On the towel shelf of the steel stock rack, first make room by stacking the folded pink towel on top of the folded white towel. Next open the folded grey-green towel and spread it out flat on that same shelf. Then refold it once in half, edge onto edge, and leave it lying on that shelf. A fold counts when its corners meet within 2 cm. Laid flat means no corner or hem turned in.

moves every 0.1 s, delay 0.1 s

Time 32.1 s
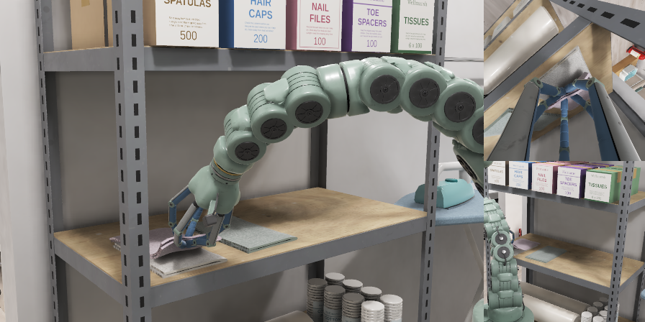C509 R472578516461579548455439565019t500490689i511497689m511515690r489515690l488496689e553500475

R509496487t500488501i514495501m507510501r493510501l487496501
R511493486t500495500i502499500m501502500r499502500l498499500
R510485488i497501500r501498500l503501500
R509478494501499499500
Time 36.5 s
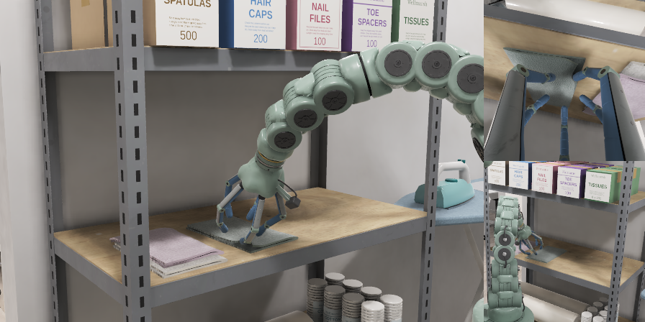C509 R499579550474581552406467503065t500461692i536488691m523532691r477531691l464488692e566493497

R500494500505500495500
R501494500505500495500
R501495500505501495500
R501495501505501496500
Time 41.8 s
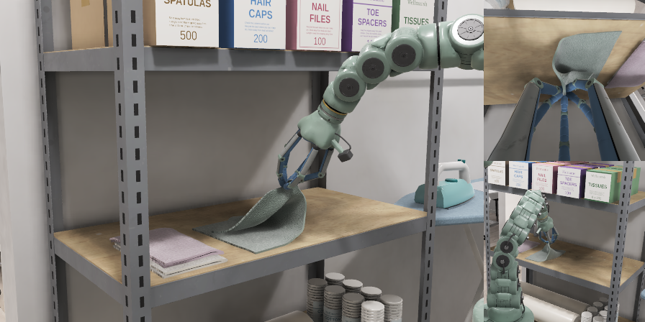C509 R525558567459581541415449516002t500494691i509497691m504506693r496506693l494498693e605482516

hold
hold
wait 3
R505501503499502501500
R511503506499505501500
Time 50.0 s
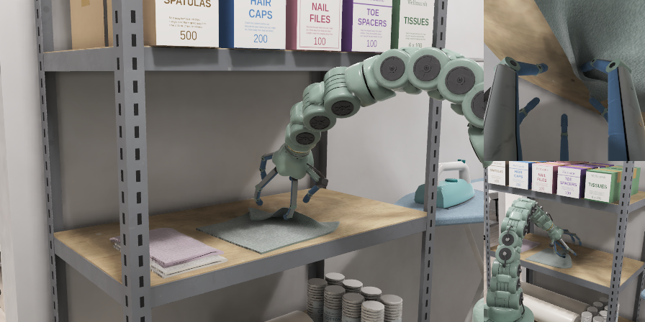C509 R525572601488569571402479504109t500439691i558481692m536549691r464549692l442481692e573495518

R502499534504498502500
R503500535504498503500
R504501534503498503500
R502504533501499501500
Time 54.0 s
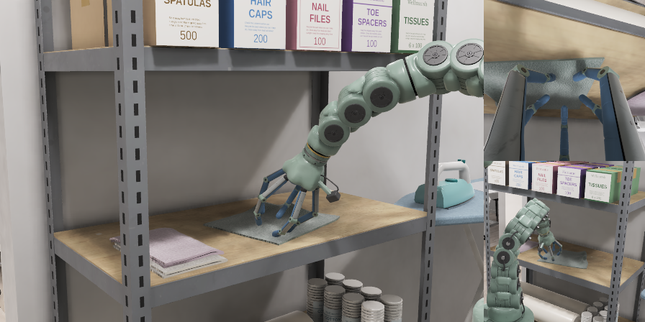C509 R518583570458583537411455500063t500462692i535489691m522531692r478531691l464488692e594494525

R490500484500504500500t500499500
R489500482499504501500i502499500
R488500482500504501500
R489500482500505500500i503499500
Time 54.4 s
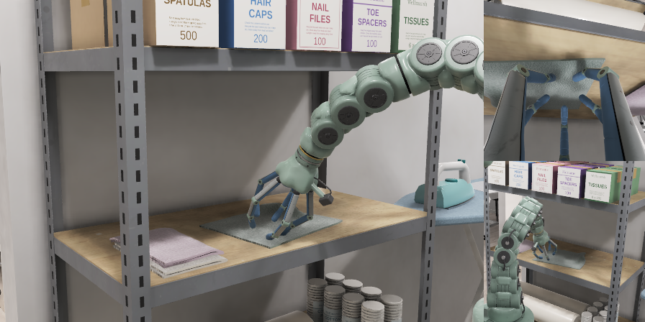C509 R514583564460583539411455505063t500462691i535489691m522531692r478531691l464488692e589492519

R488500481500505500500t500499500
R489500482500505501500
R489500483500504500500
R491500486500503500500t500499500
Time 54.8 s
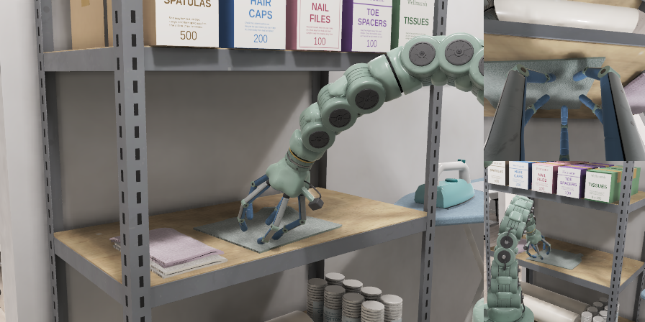C509 R509583556463583542412455512063t500462691i536488691m522531692r478531691l464488692e581491510

R493501489499502500500i502499501
R497501494500502500500i501500501
R499501498500501500500
hold
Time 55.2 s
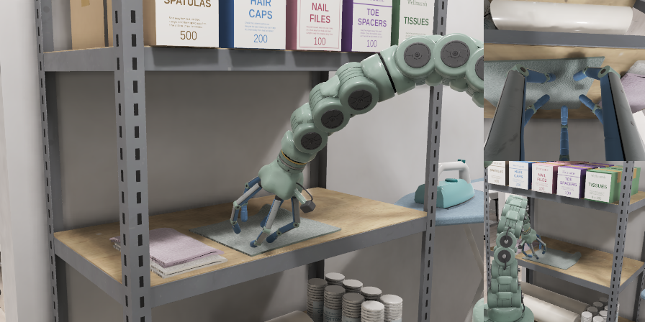C509 R506582552465583544412455515064t500462691i537488692m522531692r478531691l464488692e577491505

Ri501500500
hold
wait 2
R500501501
hold
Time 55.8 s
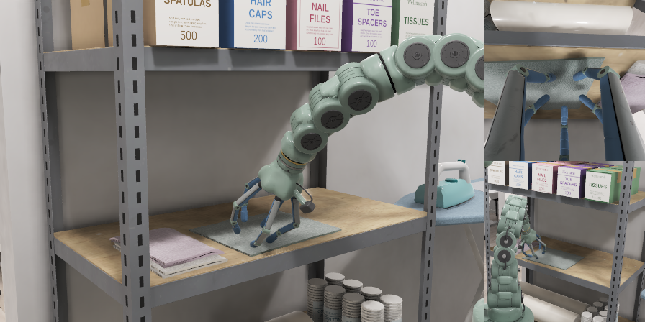C509 R506583552465583543412455515064t500462691i536488692m522531692r478531691l464488692e577491505

Rt500500501
hold
R500501500
R500498500t500499500
R500493500
R498486498501500499500
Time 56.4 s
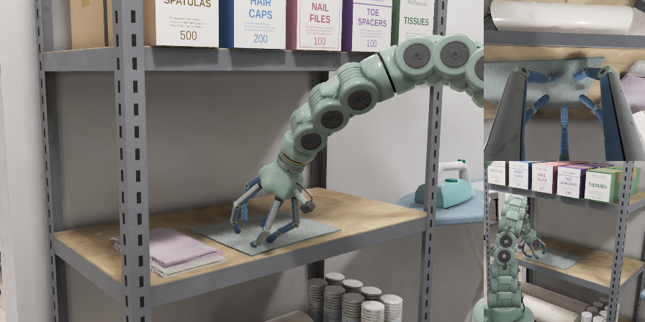C509 R506582552465583543412455515063t500462692i536488691m522531692r478531691l464488692e578491505

R494478493502500498500i499500500
R486477487503500496500
R480481481505500494500
R479489478506500493500
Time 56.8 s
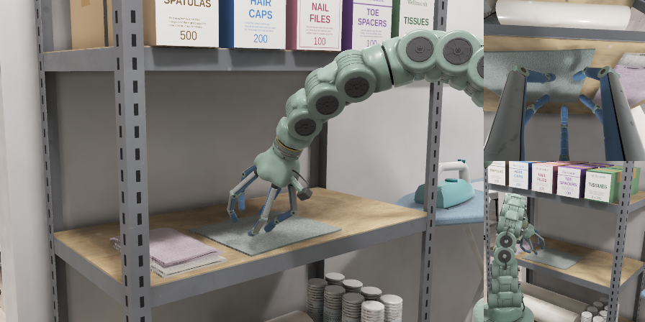C509 R504574549467583545411457514064t500461692i536488692m522531692r478531691l464488692e576488502

R484491483505500495500
R492496491
R497499497
R500499499501500500500
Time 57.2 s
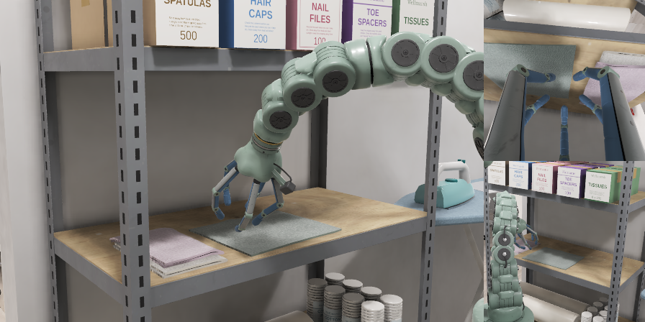C509 R497571543474583550408463512064t500461692i536488692m522531692r478531691l464488692e567490493

hold
hold
hold
R500505499
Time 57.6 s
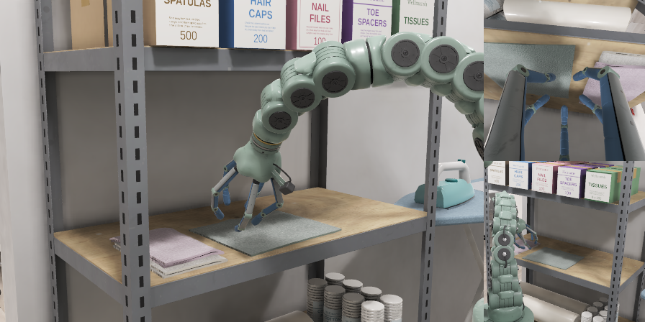C509 R497570542474582551408463512064t500461692i536488692m522531692r478531691l464488692e567490493

R499510498500501500500
R499516497
R499519496500501500500
R499518497
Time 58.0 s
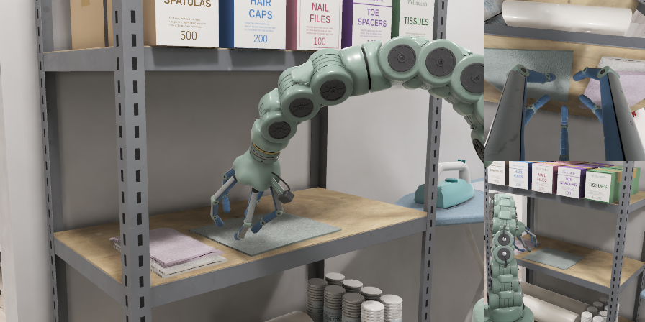C509 R497576541475582551408464513064t500461692i536488692m522531692r478531691l464488692e565491492

R498515499
R500512501
R501511501
R503507501
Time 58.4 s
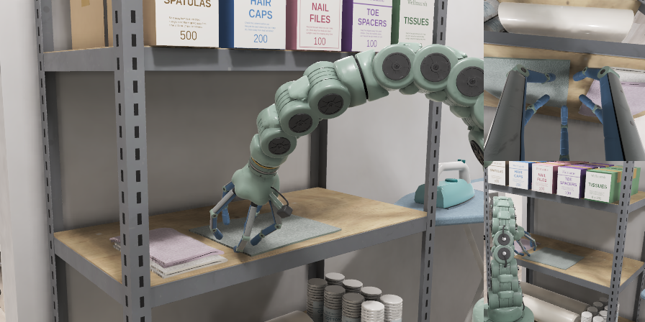C509 R497582541475582551408463513064t500461692i536488692m522531692r478531691l464488692e563494491

R505502503
R506500504
R505499505
R503497503501500498500
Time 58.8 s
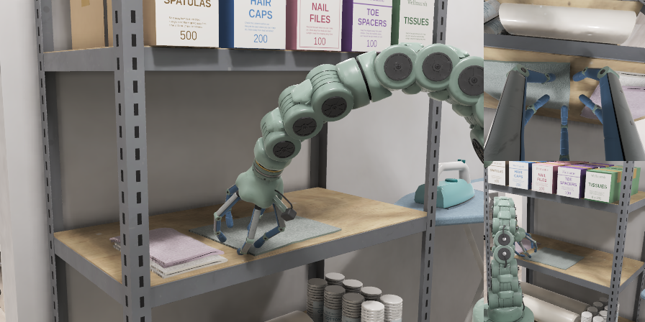C509 R499583542474582551408463513064t500462692i535488691m522531692r478531691l464488692e564494492

R501495501502500497500
R499495499504500496500
R500494500505500495500
R500495500505500494500
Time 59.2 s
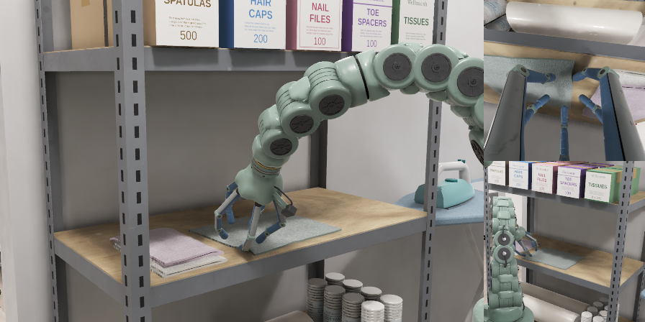C509 R499581543478581554406467512064t500462692i536488692m522531692r478531691l464488692e563494491

R500495500504500494500
R499494500504500494500
R501494501505500495500
R501495501504500496500
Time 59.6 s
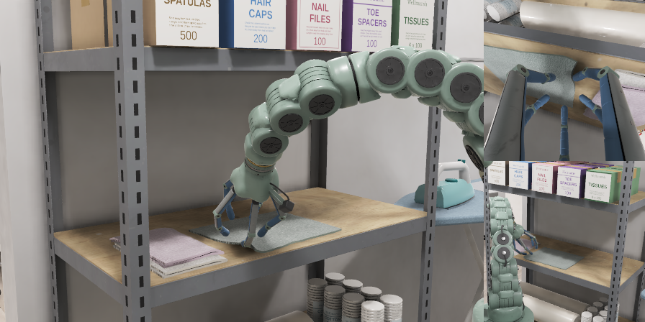C509 R500578543485579559404475510064t500462692i536488692m522531692r478531691l464488692e559495487

R502496502503500496500
R503499503
R504502503499500501500
R506504505496501506500e515494514
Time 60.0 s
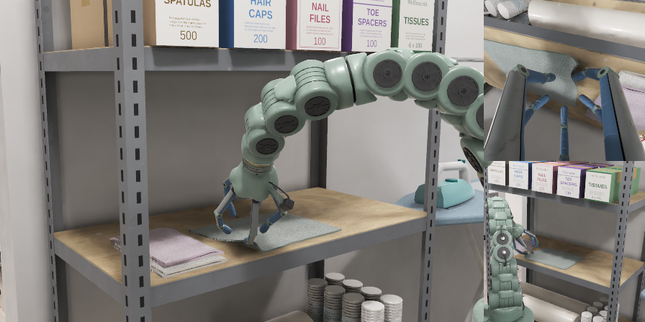C509 R501577544488578562403478509064t500462692i536488692m522531692r478531691l464488692e558496486

R508506506493501510500
R508508506491500512500
R507508506490500512500
R507507505490499512500
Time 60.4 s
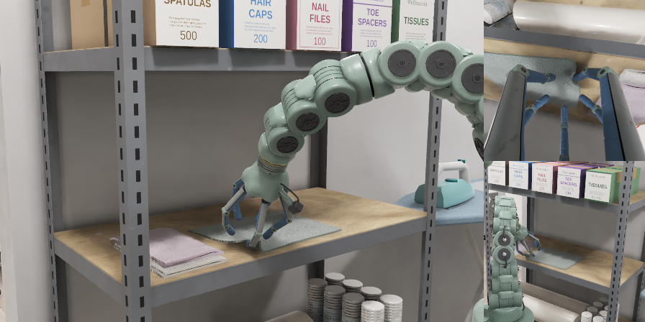C509 R503580546477581554407465512064t500462692i536488692m522531692r478531691l464488692e566493493

R506507504491499511500
R504504503494500506500
R502501501497500502500
hold
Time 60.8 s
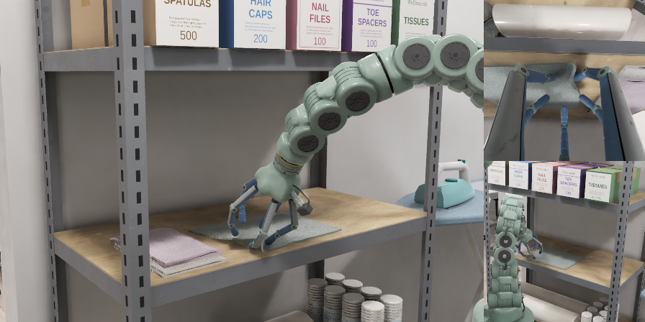C509 R505582547467583545412456516064t500462692i536488692m522531692r478531691l464488692e575491500

hold
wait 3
R499500499
Rt500500499
hold
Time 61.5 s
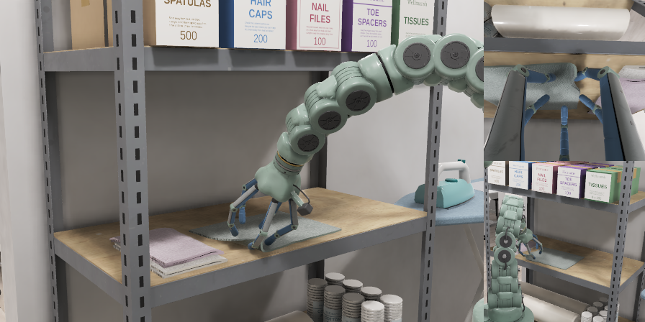C509 R505582547466583545412456516064t500462692i536488692m522531692r478531691l464488692e575491501

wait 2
R500501499t500503501i495502500m497495500r503496500l505502500
R501502497
R501503496t500504501i495502500m497495500r503496500l505502500
R501502497t500505500i495502500m497495500r503496500l505502500
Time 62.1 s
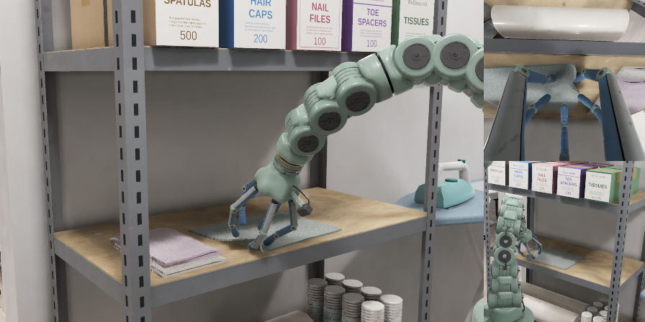C509 R505583546466583545412456516056t500465691i532490692m520527692r480528691l468489692e575491500

R500502497t500505500i495502500m497496500r503496500l505502500
R500502497t500505500i495502500m497495500r503496500l505502500
R500503496t500505500i495502500m497495500r503496500l505502500
R501503497t500505500i495502500m497496500r503496500l505502500
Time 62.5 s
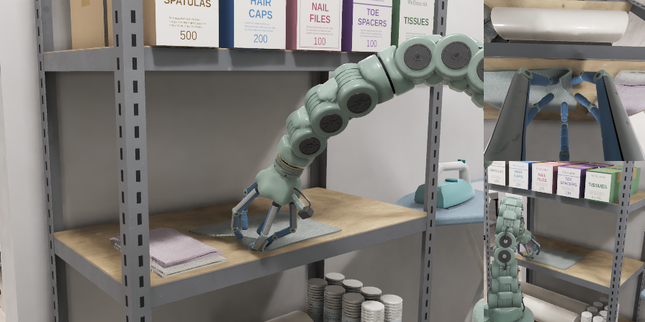C509 R505584545466583545412456516044t500471691i527491692m516522692r483523691l474491692e575491499

R501502497t500505500i495502500m497495500r503496500l505502500
R501502497t500505500i495502500m497496500r503496500l505502500
R500503497t500505500i494502500m497495500r503496500l505502500
R501503497t500505500i494502500m497495500r503496500l505502500
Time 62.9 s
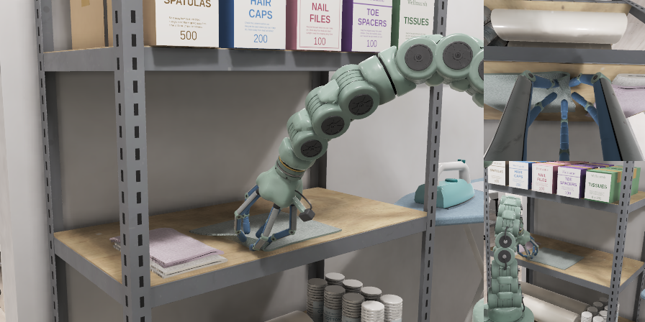C509 R506584543466583545412456516031t500477691i521493692m512516692r487518691l480494692e575491498

R501503496t500505500i494502499m497495500r503496500l505502500
R501504496t500506500i493502499m497495500r503496500l505502500
Rt500505500i493502499m497495500r503496500l505502500
R501502499t500505500i494502500m497495500r503496500l505502500
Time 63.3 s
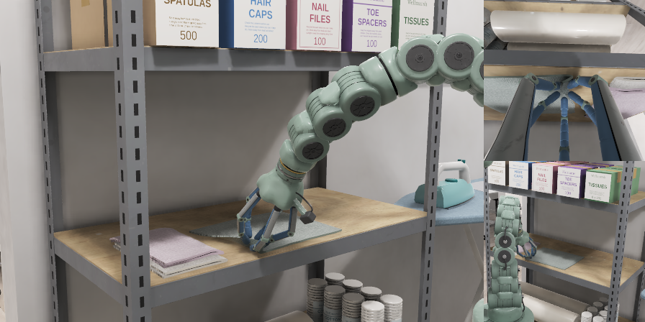C509 R506585542466583545412455516018t500484691i516495692m508511692r491513691l487496692e575491497

Rt500506500i494502499m496495499r503496500l505502500
R501500500t500506500i493502499m496494499r503495500l505502500
R501495502t500502499i492503499m495493499r504494499l505502500
R502490503499500501500m497497499r505493499l506502500
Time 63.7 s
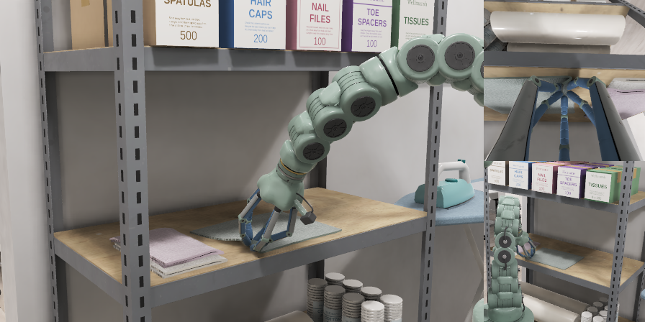C509 R506585541466583545412455516013t500487693i514495693m507509693r492511693l492497692e575491496

R503484505499500502500i491503498m498497498r506492498l506502499
R504478506498500502500i496501498r503495498l507502499
R505476507498500502500t500513495i480506491m486481490r513483490l517505491
R507476509499500502500t500524489i465512481m477468480r522470480l531510481
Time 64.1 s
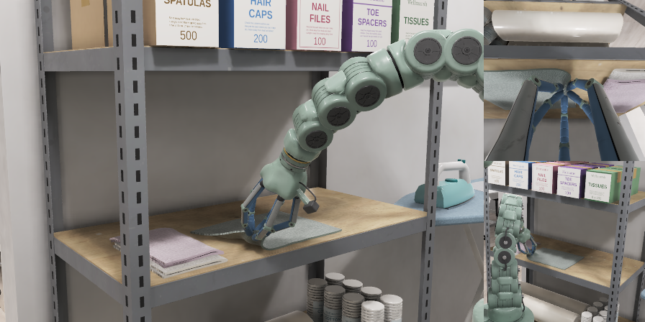C509 R507579543465583543413454517012t500487692i512496694m507510694r493510694l496499693e580488499

R513475512499500502500t500533483i453515470m470458469r529460470l542514470
R519474516
R523474519
R525477520499500501500e530493518
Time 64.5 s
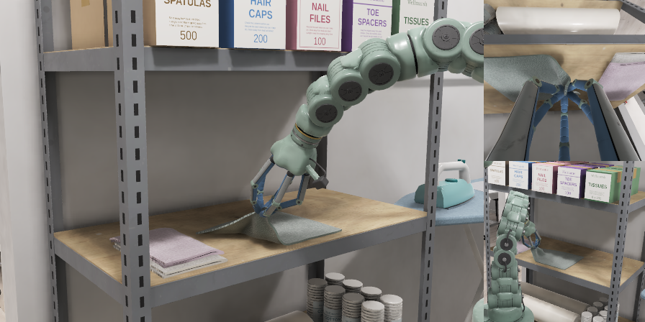C509 R512568548462583541414452517005t500491691i509497692m505507693r496506692l497499691e590484504

R527484521e531496519
R526488521e527498515
R519491515500501500500e519499510
R512495509
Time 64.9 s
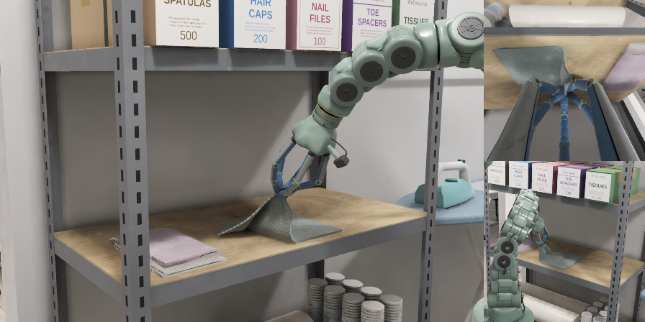C509 R523560557461583540415451518004t500491690i509497692m505507693r496506692l498499691e603481512

R505498505
hold
hold
hold
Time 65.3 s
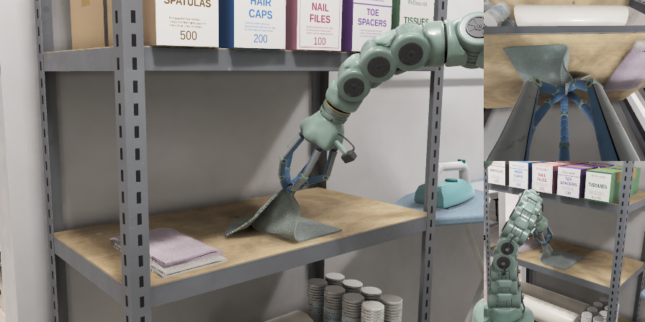C509 R527559560461583540415451519004t500491690i509497692m505507693r496506692l498499691e606481513

hold
hold
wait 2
R505501503500502501500
R510503506499505502500
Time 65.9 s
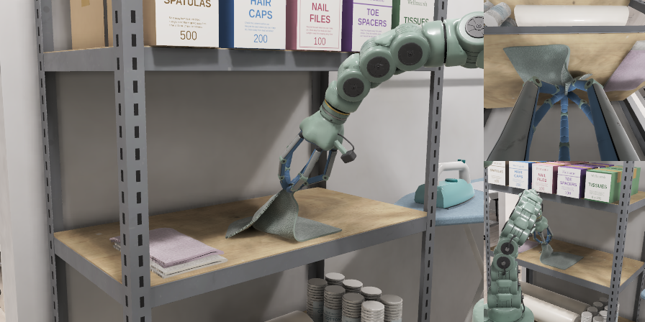C509 R527559560461583541415451519004t500491690i509497692m505507693r496506692l498499691e606481513

R518506511498508504500
R524508516498512505500
R527510518497514506500
R525514516496513506500
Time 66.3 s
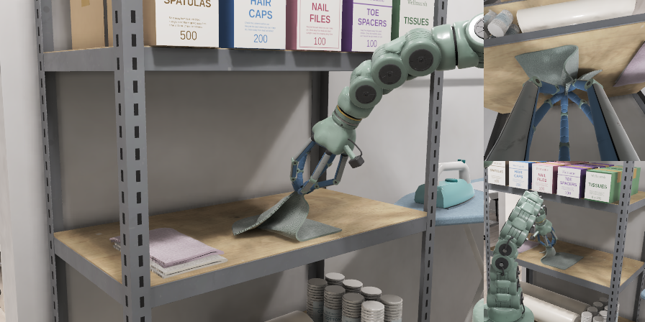C509 R535561565462581544422446532004t500491690i509497692m505507693r496506692l498499691e611481513

R522515517495513507500
R521517516494514507500
R518519515493514507500
R517519514493513507500
